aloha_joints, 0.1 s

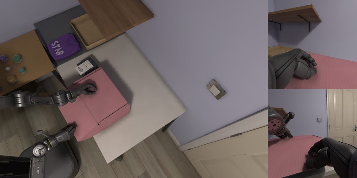R joints 3 26 -45 128 -39 -60 105, 466 -58 131, 65 50 -57, 75 -53 39, 13, tips 13 26 104, 20 52 105, 6 53 105, -8 33 56, -18 33 50. L joints 39 10 -40 87 -15 -60 99, 683 42 177, 62 -45 -64, -72 -65 -24, 5, tips 13 -33 102, 20 -49 104, 6 -54 105, -8 -34 52, -17 -33 47. Torso joints 715. Base. Camera 655 -450 1169, 22 34 -91, 84 -55 0
[0.688, 0.168, -0.698, 1.521, -0.260, -1.053, 1.736, 0.07, 0.013, -0.033, 0.102, 0.020, -0.049, 0.104, 0.006, -0.054, 0.105, -0.008, -0.034, 0.052, -0.017, -0.033, 0.047, 0.052, 0.456, -0.780, 2.239, -0.675, -1.039, 1.827, 0.17, 0.013, 0.026, 0.104, 0.020, 0.052, 0.105, 0.006, 0.053, 0.105, -0.008, 0.033, 0.056, -0.018, 0.033, 0.050, 0.715, 0.000, 0.000, 0.000]

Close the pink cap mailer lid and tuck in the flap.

[0.688, 0.164, -0.699, 1.505, -0.257, -1.048, 1.738, 0.17, 0.012, -0.026, 0.104, 0.020, -0.052, 0.105, 0.005, -0.053, 0.106, -0.008, -0.034, 0.055, -0.017, -0.033, 0.050, 0.035, 0.436, -0.770, 2.097, -0.769, -0.909, 1.951, 0.18, 0.013, 0.026, 0.105, 0.020, 0.053, 0.105, 0.005, 0.052, 0.105, -0.008, 0.033, 0.056, -0.018, 0.033, 0.050, 0.715, 0.000, 0.000, 0.000]
